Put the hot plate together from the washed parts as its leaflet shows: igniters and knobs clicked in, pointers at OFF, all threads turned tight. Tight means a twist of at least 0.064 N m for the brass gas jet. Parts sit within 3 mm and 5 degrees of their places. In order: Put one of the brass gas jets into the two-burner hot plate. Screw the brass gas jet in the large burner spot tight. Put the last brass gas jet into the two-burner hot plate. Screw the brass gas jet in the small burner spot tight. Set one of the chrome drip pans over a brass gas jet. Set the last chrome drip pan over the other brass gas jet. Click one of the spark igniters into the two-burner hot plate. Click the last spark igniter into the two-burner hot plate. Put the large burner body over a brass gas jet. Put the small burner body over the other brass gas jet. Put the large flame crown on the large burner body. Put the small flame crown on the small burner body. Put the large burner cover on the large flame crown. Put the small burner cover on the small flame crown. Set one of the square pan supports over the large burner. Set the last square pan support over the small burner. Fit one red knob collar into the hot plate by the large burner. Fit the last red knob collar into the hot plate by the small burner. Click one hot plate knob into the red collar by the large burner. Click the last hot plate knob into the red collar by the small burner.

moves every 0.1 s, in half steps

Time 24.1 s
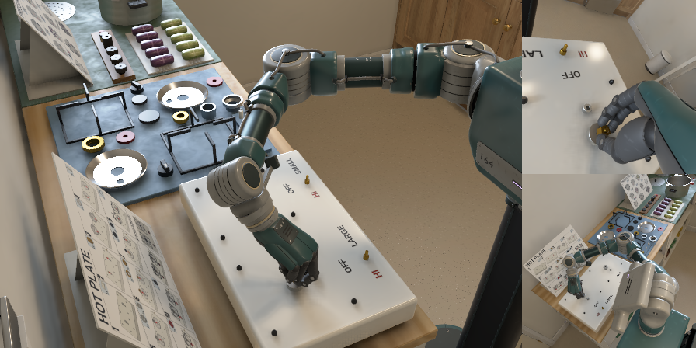C540 R512700414500600500590500456008t516535624i524558625m506557626r490543556l478542551e512647498

R504504499
hold
hold
R504502499500546500500t501511497i499494498m500496498e506496536
R504504499500590500500t501513496
R503504501501610502500t500514496i499494498e520482586
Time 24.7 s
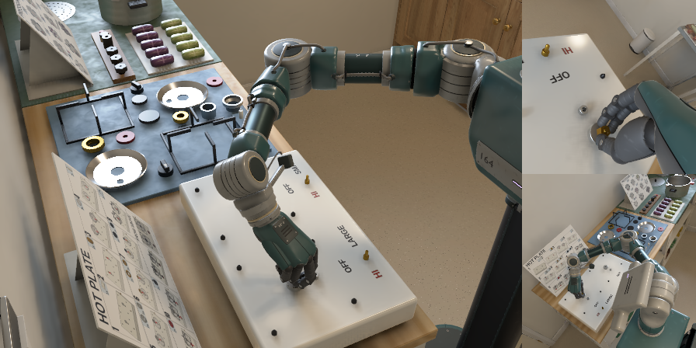C540 R512701414500600500578500438007t516534624i524557625m506556625r490543556l478542551e514646506

R502504499500608500500e519464572
R502502499500596500500i498494498m500495498
R504502499500582500500t502513496
R504504499500574500500
R504504499500572500500e504468507
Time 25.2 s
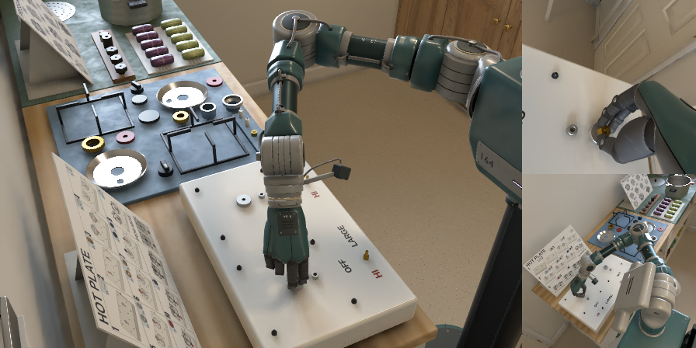C540 R512701414500600500498500400007t515535624i524557625m506556625r490543556l478542551e517637518

R504504501500570500500
R504504499501568502500
R504504501503574501500
R504504501503586501500
R504504499502598499500e480514439
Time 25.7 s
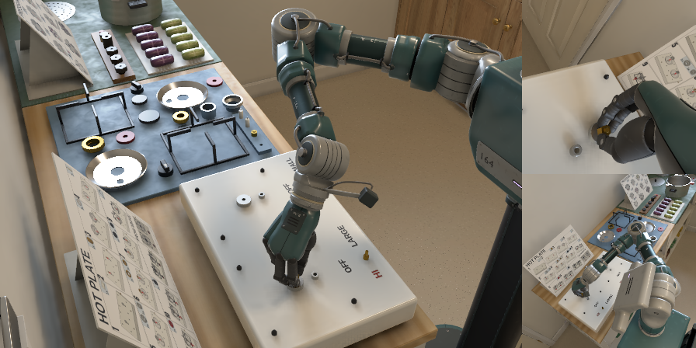C540 R512701414500600500436500423007t515535624i524557625m506557625r490543556l478542551e516636514

R502504499503606501500
R502504499503612501500e478510396
R502504499503614501500
R504504501503614501500
R504504501503614501500
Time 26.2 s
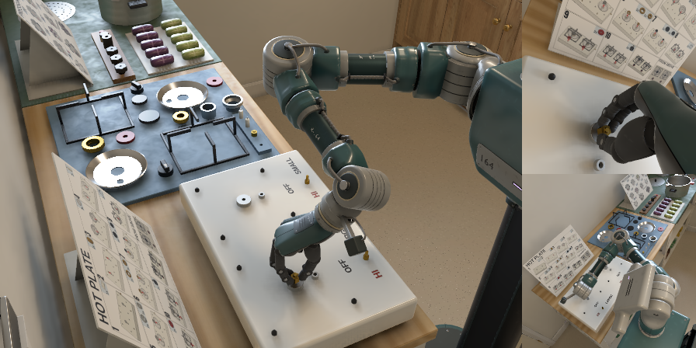C540 R512701414500600499400500501007t515535624i524557625m506557625r490543556l478542551e511640490

R504504501504614501500
R504504501504614499500
R504502501503600501500
R503502501503560501500e521358434
Re520366458
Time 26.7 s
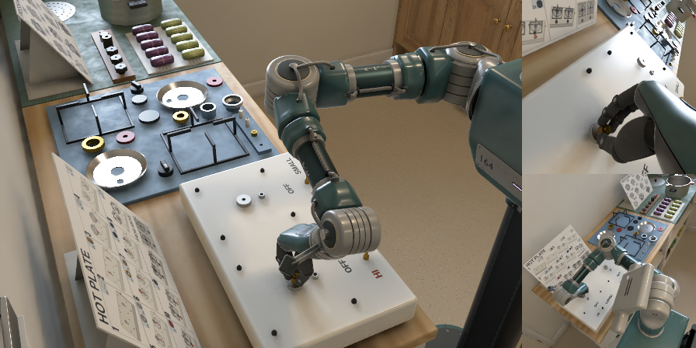C540 R512701414500600500443500582006t515536624i524558625m506557625r490543556l478542551e513632470

Rt502511496i498491497
hold
Rt501512496i499494498m500493497
R504500501t501509497i499496499m500496498
R504498499500496500500t500503500i500499500m500499500e503494495
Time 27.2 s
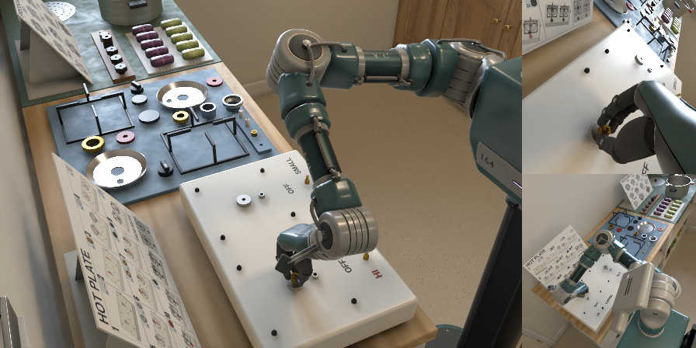C540 R512701414500600500445500583006t516535624i524557625m506556625r490543556l478542551e515624468

R504498499500492500500t500499500i500501500m500501500e504486494
R504498499500490500500t500499500i500502500m500502500e505480496
R504498499500490500500t500498500i499502500m500503500e505484496
R502498499500490500500t500498500i499503500m500503500e503488501
R502498499500490500500t500493500i500507500m500510500r500499502l500499501
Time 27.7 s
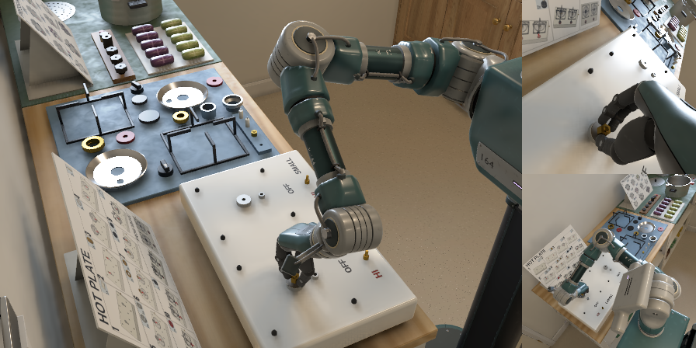C540 R512701414500600500438500579012t516533624i524561626m506559625r490543556l478542551e516620468

R502498499500488500500i500509500m500511500r500497503l501498505
R504500499500482500500i500506500m500507500r500498506l500499503
R504500499500466500500t499498500i500502500r500499504l501499506
R503500501500442500500m500499500
R501500502500414500500r500500502l501499504
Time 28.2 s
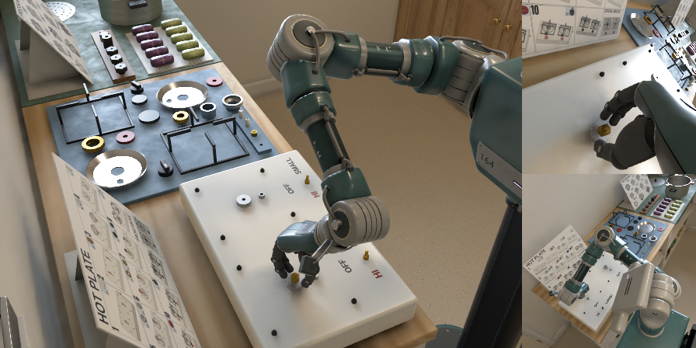C540 R513701414500600500423500564027t515526624i524568625m506569625r490540561l478540556e516618471

R503498501500392500500r500500502
R503498501498382501500r500500502
R503500501497380499500r500500502e501494613
R502500499497380499500r500500502
R504498499498382501500r500500502e515498609
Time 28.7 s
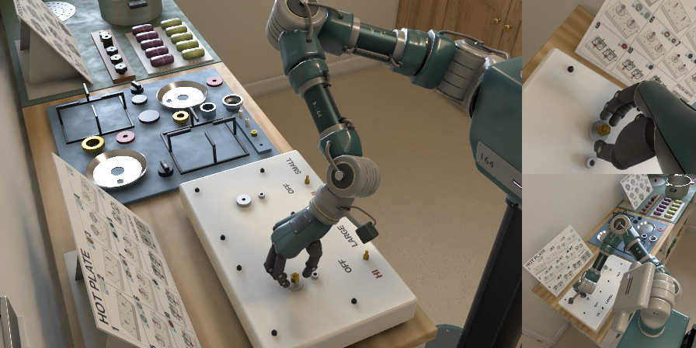C540 R512701414501600501408501460027t515526624i524568625m506568625r490540565l479539559e515616496

R502498499498392501500
R501498497497402499500e520478554
R501498497497422499500
R499496496497444499500
R499498498497460499500e511464488
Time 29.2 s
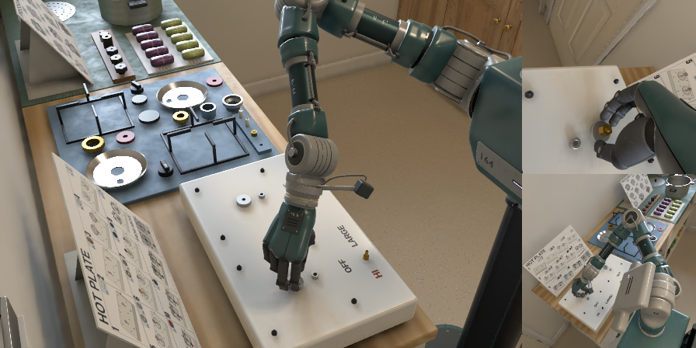C540 R512701414500600501464501407027t515526624i524568625m506568625r490540566l479539559e519610508

R499498498498464501500
R502498499498464501500e504488492
R501498497500464500500e492534520
R502500499500462500500e481580544
R504502499500450500500e478610547
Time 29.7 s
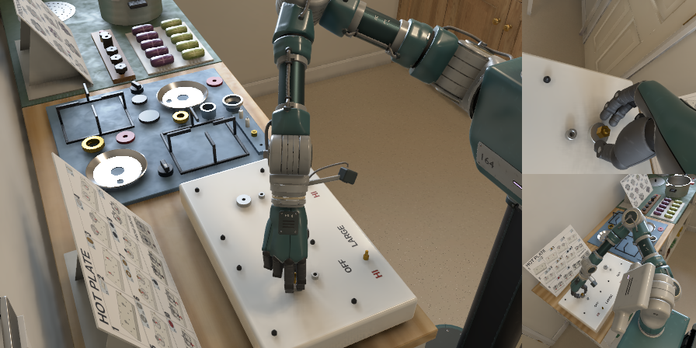C540 R512701414500600500497500400027t515526624i524568625m506568625r490540566l479539559e519612509

R502500499500438500500e480622536
R504500499500432500500e483614514
R504500499500422500500e484594484
R502500499500404500500
R501498497498388501500t500501500i500499500
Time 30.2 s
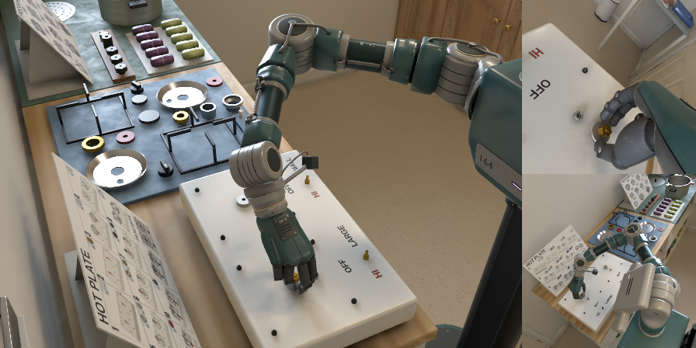C540 R512701414500600501551501414027t515526624i524568625m506568625r490540566l479539559e514638509

R503496495497382499500t501505499i499497499m500497499r500500499e481522403
R504500494500380500500t500501500i500499500m500499500r500501500
R504500494501380502500t500505499i500497499m500497499r500500499e492500387
R503500497501400502500t501509498i500496499m500496499r500500497l500500497
R502496499503446501500t500499500i500501500m501500500r500500501l500500501
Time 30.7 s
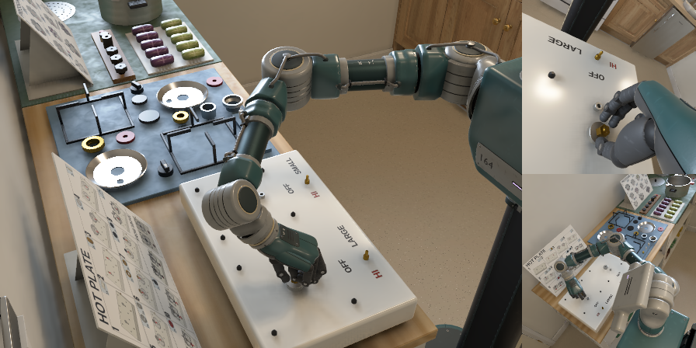C540 R512701413501600499600500509017t515532623i524564624m506564624r490540565l479539559e511641484

Rt500502500i500499500m500499500r500501500l500499500
Rt499495501i500502501m500502501r500500502l500500502
Ri500500501
R501500497501504502500t500501501i500498501m500497501
R501500497500514500500i500495500m500496500
